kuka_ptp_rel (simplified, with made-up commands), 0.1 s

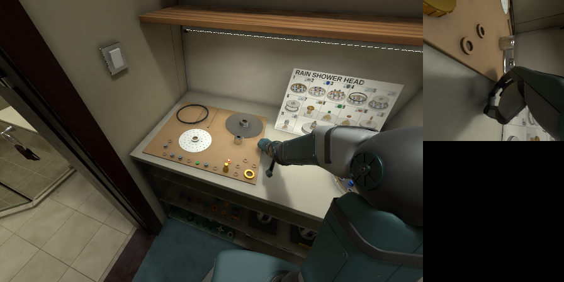R joints -8 11 132 -14 -52, 565 51 4, 45 -42 -79, 69 73 0, 4, tips 18 32 106, 19 59 108, 7 44 69. Torso joints 478. Base. Camera 18 193 581, 68 17 -71, 24 -97 0

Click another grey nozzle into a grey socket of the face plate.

PTP_REL {A1 0.02, A2 -0.89, A3 -0.54, A4 1.96, A5 0.64}
GRIP(1.2)
